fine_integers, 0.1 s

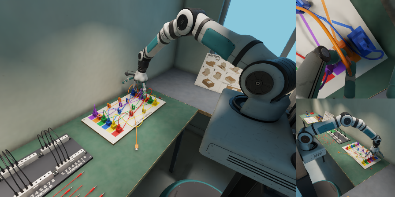R 698 -264 825, 13 10 -99, -12 -99 -11, 78, tips 0 -12 146, 112 -36 129, 68 93 131, 1 14 144, -96 -31 141. Base. Camera 162 532 1367, 41 -74 -54, -85 -52 7
69812,-26440,82469,-30248,1979,-1954,7819,0,-1169,14645,11200,-3642,12921,6770,9307,13070,119,1446,14446,-9554,-3131,14130,0,0,0

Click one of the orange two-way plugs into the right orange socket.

69849,-26384,82183,-30248,1976,-1955,6361,0,243,13827,11111,-3562,12984,6893,9467,12892,240,-391,13624,-9543,-3134,14137,2,0,0
